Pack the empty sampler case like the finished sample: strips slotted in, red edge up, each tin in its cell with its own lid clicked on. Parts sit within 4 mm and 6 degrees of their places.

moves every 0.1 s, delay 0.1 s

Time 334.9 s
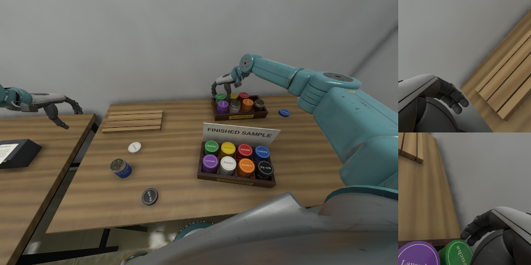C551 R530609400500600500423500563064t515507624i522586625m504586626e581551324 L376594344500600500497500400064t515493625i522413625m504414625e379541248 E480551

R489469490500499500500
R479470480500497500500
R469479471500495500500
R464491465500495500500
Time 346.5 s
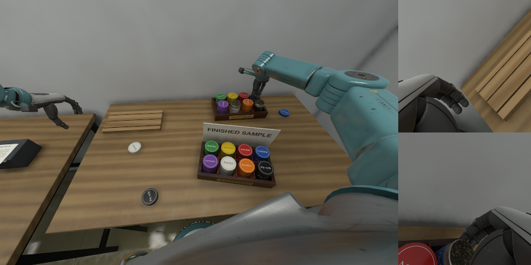C551 R578609406500600498564502577046t516515624i521576625m504576625e591549321 L376593344500600500497500400064t515493625i522413625m504414625e379541248 E480551

R500507500t500499500i500501500m500501500
Rt500499500i500501500
Rt500498500i500502500m500502500
Rt500498500i500503500m500503500
Rt500495500i500506500m500506500
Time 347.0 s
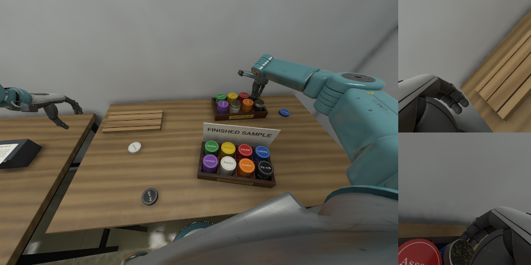C551 R578612406500600498564501577050t516513625i521578625m504578625e590550321 L376594344500600500497500400064t515493625i522413625m504414625e379541248 E480551

Ri500506500m500506500
Rt500497500
R500500500
R500495500
R500485500
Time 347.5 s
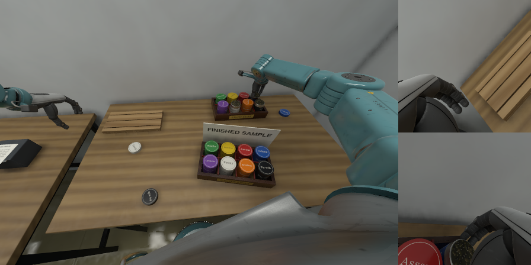C551 R578612406500600498564501577061t515509625i521584625m504584625e590550320 L376594344500600500497500400064t515493625i522413625m504414625e379541248 E480551

R507475497t500496500i500504500m500504500
R518471492
R531477487
R541490483
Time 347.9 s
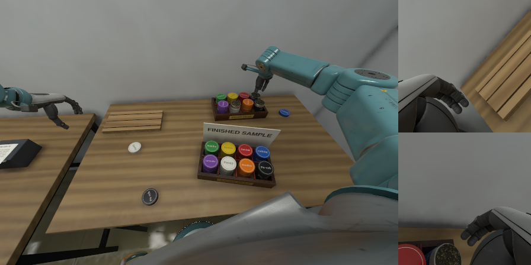C551 R581603404500600498564501577066t515506625i521587625m504587625e595547319 L376594344500600500497500400064t515493625i522413625m504414625e379541248 E480551

R547501481501500500500m500501500
R548505480
R548506480
R547509480500500501500
